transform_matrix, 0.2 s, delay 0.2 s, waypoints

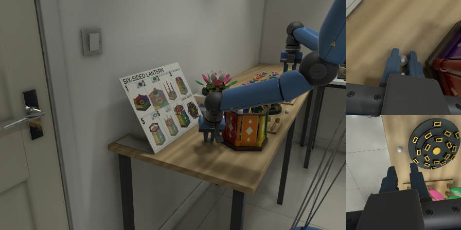R 339 -371 191, 0 1 -100, 100 8 0, 24. L 531 129 21, 29 -50 -82, -86 -50 0, 17. Base. Camera 126 1092 489, 48 -81 -34, -86 -51 0
right matrix: -0.078 0.997 -0.002 0.339 0.997 0.078 0.006 -0.371 0.006 -0.001 -1.000 0.191; gripper: 0.024
left matrix: 0.410 -0.864 0.292 0.531 -0.707 -0.503 -0.496 0.129 0.576 -0.003 -0.818 0.021; gripper: 0.017
base: 0.000 0.000 0.000

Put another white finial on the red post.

right matrix: -0.080 0.997 0.006 0.339 0.997 0.080 0.002 -0.371 0.002 0.006 -1.000 0.191
left matrix: 0.416 -0.864 0.284 0.531 -0.707 -0.503 -0.497 0.129 0.573 0.006 -0.820 0.075; gripper: 0.000
